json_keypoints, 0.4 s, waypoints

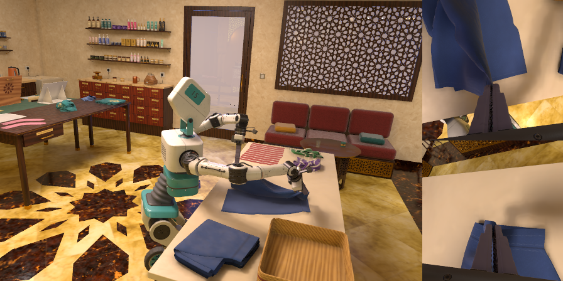R 666 -406 93, 66 25 -71, -35 -74 -58, 4. L 323 -203 209, -15 -26 -95, -48 -82 30, 3. Base. Camera -348 -1710 857, 30 90 -30, 95 -30 5
{"right": {"points": [587.2, -436.3, 177.9, 670.5, -397.4, 99.8, 662.2, -415.2, 85.8]}, "left": {"points": [340.8, -172.5, 323.1, 317.3, -212.5, 211.9, 328.1, -193.9, 205.2]}, "base": [0.0, 0.0, 0.000]}

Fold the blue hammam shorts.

{"right": {"points": [576.9, -459.8, 129.3, 661.6, -415.9, 55.4, 652.4, -432.6, 39.1]}, "left": {"points": [326.0, -195.8, 288.6, 298.8, -241.7, 180.4, 310.4, -221.9, 171.9]}}
